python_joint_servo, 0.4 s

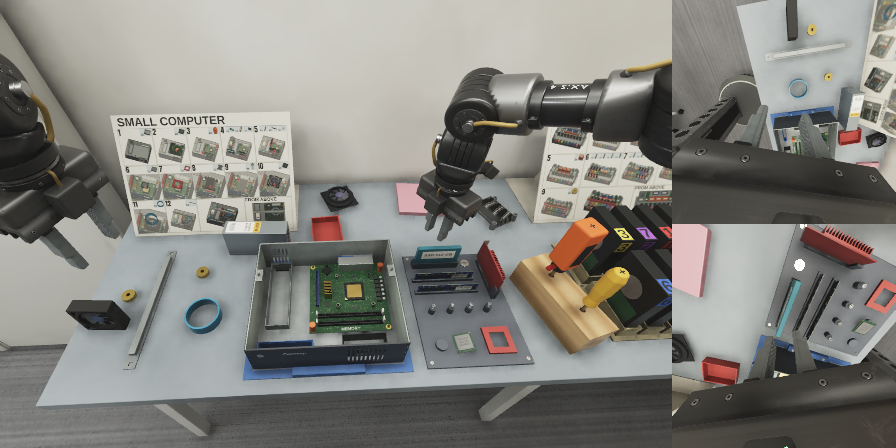R joints 100 26 -115 85 -70 11 26, 584 -239 134, 0 0 -100, -84 -54 0, 24. L joints 137 43 -126 126 -70 26 -125, 430 310 306, 1 0 -100, 93 -37 0, 44. Torso joints 781. Base. Head -3 47. Camera 130 -4 650, 68 -4 -73, -5 -100 0
right.servo_j([1.744, 0.446, -2.000, 1.482, -1.229, 0.186, 0.459])
right.gripper.move(0.024)
left.servo_j([2.389, 0.747, -2.195, 2.192, -1.221, 0.446, -2.179])
left.gripper.move(0.044)
torso.move(0.781)
base.move(0.000, 0.000, 0.000)
head.move(-0.051, 0.819)

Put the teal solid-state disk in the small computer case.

right.servo_j([1.691, 0.481, -1.995, 1.446, -1.216, 0.149, 0.929])
left.servo_j([2.388, 0.747, -2.196, 2.191, -1.221, 0.445, -2.180])
head.move(-0.049, 0.821)
